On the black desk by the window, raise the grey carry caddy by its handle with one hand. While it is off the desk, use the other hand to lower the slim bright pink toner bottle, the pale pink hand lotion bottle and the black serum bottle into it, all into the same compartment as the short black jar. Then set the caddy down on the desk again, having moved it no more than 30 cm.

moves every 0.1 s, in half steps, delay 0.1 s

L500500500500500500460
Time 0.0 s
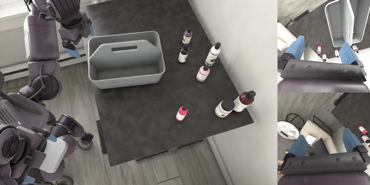C565 R433636266499600500535500594094e418623188 L445647364500600500535500594094e394640423

L511510516499496502460e513516510
L531526539499488504460e523534520
L548542559498482509500
L558550569500480510462e508534516
L557554571500478510500e503530512
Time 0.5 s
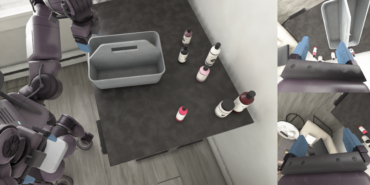C565 R433636266499600500535500594094e418623188 L452653373496600499526502597067e397645426

L557560571501478508500
L556566572503478510500
L554568568503478510500
L552570567502478511500
L550574566502478511500
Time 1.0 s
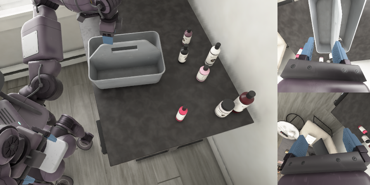C565 R433635266499600500535500594094e418623188 L467671392486599498505503600050e397650427

L548576562503478510500
L542578557504478508500
L534572548504482508500
L522564537502488507500
L513542522
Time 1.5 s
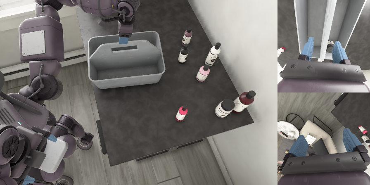C565 R433636266499600500535500594094e418623188 L476688405478598497489501599050e401649427

L506520509
L502504501501498498500
hold
hold
L498504499
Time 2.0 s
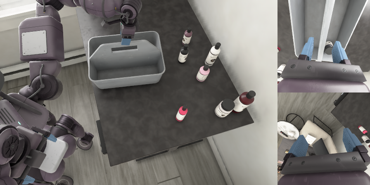C565 R433636266499600500535500594094e418623188 L477692407478598497487500599050e402649427

L493534500
L484566501e489508504
L484574501502500501500e489508504
L487560500
L493534500
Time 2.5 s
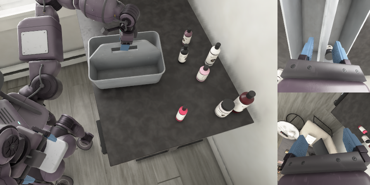C565 R433636266499600500535500594094e418623188 L474704407478597498487499599050e400650428

L497512500
hold
hold
R500500500500500500460 L500500500500500500460
R500500500500500500460 L500500500500500500460
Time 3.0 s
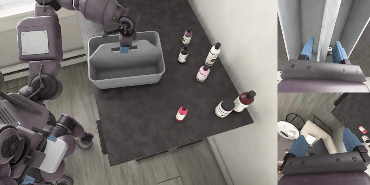C565 R433636266499600500535500594094e418623188 L474707407478597498487499599050e400650428

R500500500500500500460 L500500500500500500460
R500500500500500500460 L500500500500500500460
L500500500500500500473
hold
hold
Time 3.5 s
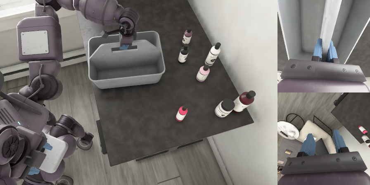C565 R433636266499600500535500594050e418623188 L473707407478597498487499599013e400650428

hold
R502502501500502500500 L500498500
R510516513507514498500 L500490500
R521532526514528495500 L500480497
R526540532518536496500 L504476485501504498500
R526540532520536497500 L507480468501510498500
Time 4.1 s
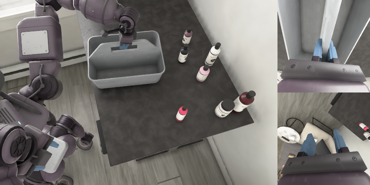C565 R436641270502600507550493586050e419625187 L474704406477597498488499599013e400650427

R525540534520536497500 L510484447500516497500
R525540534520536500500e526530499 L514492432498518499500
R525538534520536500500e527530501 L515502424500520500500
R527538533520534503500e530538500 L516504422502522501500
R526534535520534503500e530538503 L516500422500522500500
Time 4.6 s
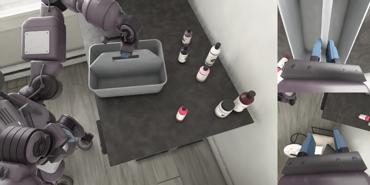C565 R442650278506598521572481566050e423630187 L477703391478597501502499600018e407650427

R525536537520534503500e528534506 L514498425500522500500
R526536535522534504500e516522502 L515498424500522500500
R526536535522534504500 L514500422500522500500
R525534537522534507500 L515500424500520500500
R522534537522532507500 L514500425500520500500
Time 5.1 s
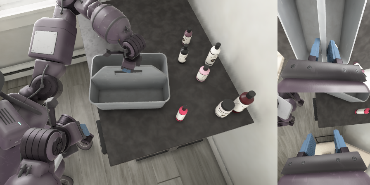C565 R449660288512592537591475534050e430637188 L481702370479597506522499598013e426654425

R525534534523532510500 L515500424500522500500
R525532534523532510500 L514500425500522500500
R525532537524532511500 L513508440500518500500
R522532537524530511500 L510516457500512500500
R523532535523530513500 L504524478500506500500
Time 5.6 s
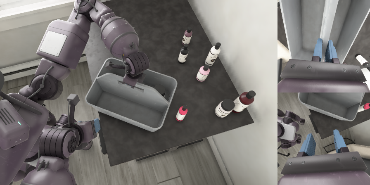C565 R455668297516585550598479505050e432641189 L484702354480597509536499593012e441658421

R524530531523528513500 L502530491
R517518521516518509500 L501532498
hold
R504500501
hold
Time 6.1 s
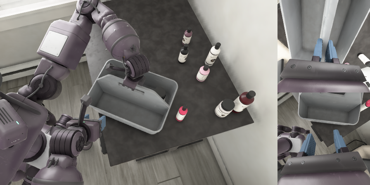C565 R458673302518580558598487487050e435646190 L485702353480597509538499593012e444659419

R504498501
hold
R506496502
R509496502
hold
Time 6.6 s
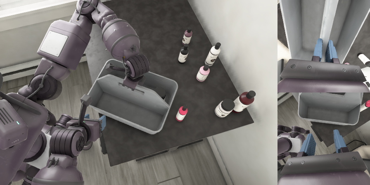C565 R458672302518580558598487487050e435646191 L485702353480597509538499593012e444659419

hold
L501532498500502500539
L501536498
hold
hold
hold
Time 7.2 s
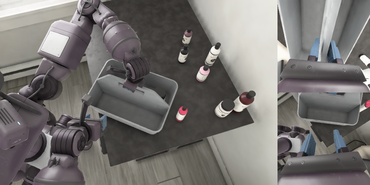C565 R459673302518580558598487487050e436646191 L485707352479597510538499592031e445659419

hold
hold
hold
hold
L497498500
